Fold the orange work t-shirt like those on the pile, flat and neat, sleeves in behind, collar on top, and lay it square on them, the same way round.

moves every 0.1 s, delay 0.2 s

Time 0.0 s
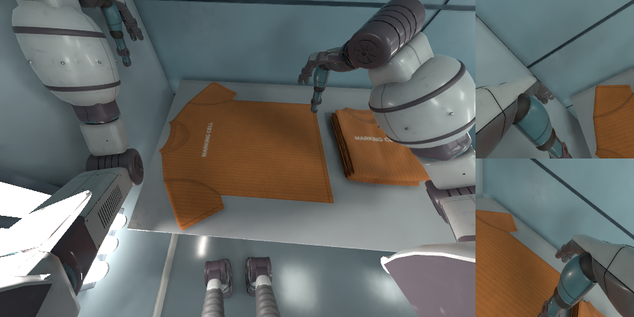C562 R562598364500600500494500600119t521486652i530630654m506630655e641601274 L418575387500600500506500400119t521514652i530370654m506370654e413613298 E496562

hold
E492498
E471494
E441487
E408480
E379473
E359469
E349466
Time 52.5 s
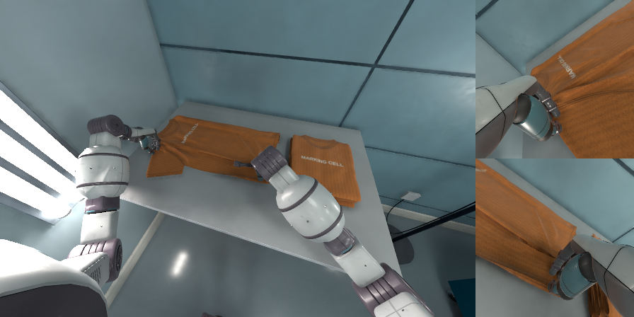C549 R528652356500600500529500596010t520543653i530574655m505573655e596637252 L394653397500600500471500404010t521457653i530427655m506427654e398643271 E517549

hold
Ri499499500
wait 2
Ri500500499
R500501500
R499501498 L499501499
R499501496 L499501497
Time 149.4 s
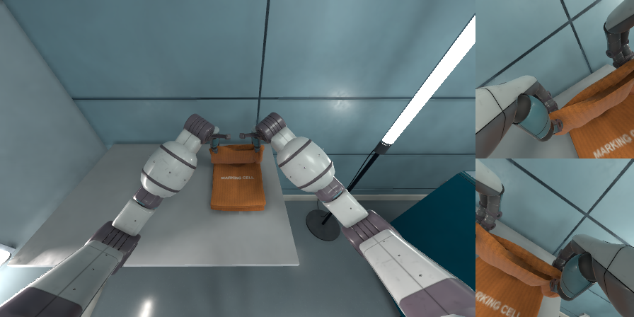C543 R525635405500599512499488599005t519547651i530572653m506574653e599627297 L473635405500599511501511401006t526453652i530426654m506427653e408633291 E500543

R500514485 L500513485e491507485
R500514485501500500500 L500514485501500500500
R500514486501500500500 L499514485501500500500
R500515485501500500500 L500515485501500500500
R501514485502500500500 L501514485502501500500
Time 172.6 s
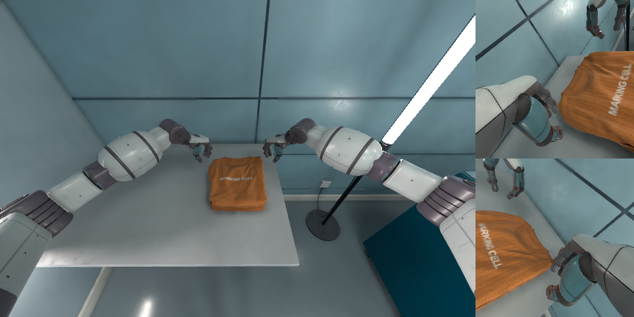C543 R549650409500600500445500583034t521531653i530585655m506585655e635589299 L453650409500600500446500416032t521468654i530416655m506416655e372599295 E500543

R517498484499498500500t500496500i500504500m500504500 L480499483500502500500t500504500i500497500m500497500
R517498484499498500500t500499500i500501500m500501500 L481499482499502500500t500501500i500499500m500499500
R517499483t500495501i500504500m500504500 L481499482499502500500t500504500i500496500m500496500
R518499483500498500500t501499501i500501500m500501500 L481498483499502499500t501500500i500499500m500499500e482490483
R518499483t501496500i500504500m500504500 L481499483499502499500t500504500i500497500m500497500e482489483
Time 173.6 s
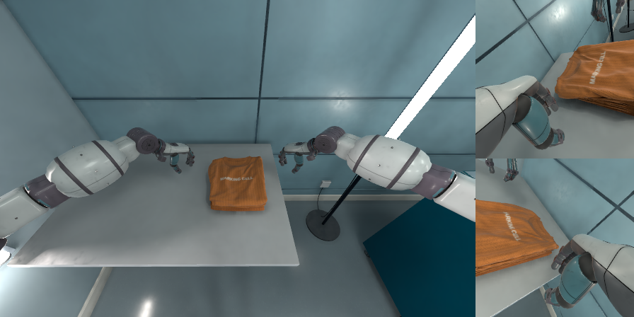C543 R567649391501600501439500579048t521524654i530592655m506592654e652582280 L433649390500600501440501420045t521475653i530409655m506409654e352591275 E500543

R517499484t500496500i500504500m500504501 L482498484t500504500i500496500m500496500
R516499485499498500500t500499500i500501500m500501500 L482499484499501500500t500501500i500500499m500500499
R514498487t500496500i500504500m500504500 L484499486499502500500t500504500i500497500m500497500
R512498489500499501500t500499500i500501500m500501500 L487499488t501501500i500499500m500499500
R511500491500499500500t500496500i500504500m500504500 L488500490500501500500t501504499i500496500m500496500
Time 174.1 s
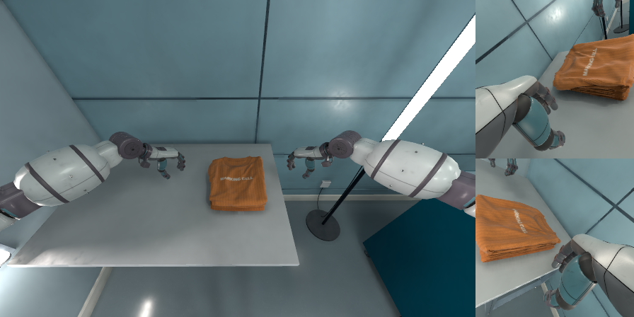C543 R576648382501600500436500577054t521521653i530595655m506595655e658578272 L423648381500600500437500422051t521478653i530407654m506406654e345586266 E500543

R508501492t500499500i500501500m500501500 L491500492t500501500i500499500m500499500
R506500494t500496500i500504500m500504500 L493499494t500504500i500496500m500496500
R505499496t500493500i500506500m500506500 L495499496t500506500i500494500m500494500
R502500498t500490500i500510500m500509500 L497500498t500509500i500491500m500491500
Rt500489500i500511500m500511500 L499500499500501500500t500511500i500489500m500489500
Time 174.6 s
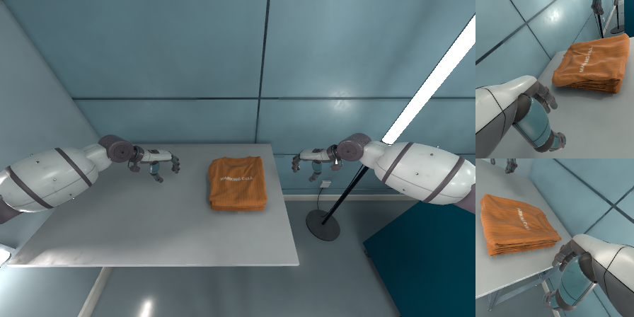C543 R580647378501600500436500577067t521514653i530602655m505602655e661576267 L418647377500600501437500423064t521484653i530400655m506400654e342583261 E500543

R500500500t500489500i500511500m500511500 Lt500512500i500489500m500489500
Rt500488500i500511500m500511500 Lt500512500i500489500m500489500
Rt500488500i500511500m500511500 Lt500512500i500489500m500489500
Rt500488500i500511500m500511500 Lt500511500i500489500m500489500
Rt501490499i500510499m500511500 Lt500511500i500489500m500489500
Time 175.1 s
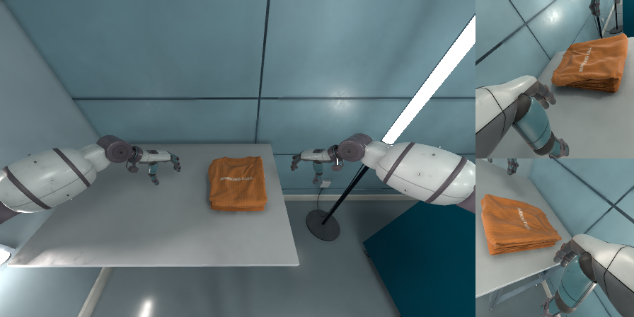C543 R580647378501600500436500577104t521496653i530620655m505619655e661576267 L418647377500600501436501423100t521502653i530382655m506382655e342583261 E500543

Rt501492499i500507499m500509500 Lt500510499m500489500
Li500494499
hold
hold
hold
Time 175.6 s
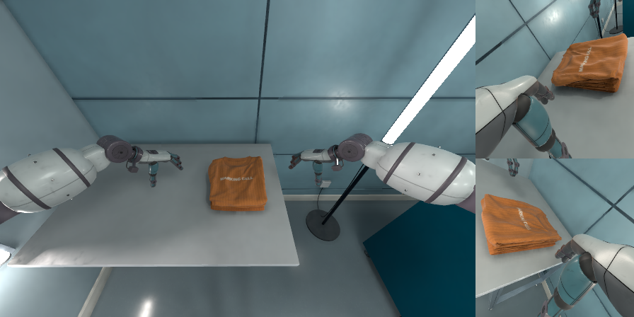C543 R580647378501600500436500577119t522487652i530628654m505630655e661576267 L418648377500600501436500423119t521514652i530371654m506370655e342583261 E500543

hold
hold
hold
hold
hold
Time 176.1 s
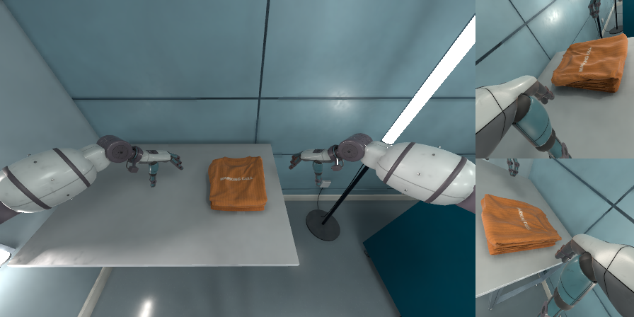C543 R580647378501600500436500577119t522486652i530628654m505630655e661576267 L418648377500600501436500423119t521514652i530371654m506370655e342583261 E500543

hold
hold
hold
hold
hold
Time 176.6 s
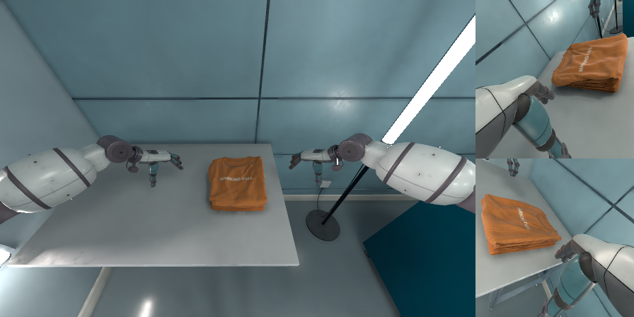C543 R580647378501600500436500577119t522486652i530628654m505630655e661576267 L418648377500600501436500423119t521514652i530371654m506370655e342583261 E500543

done
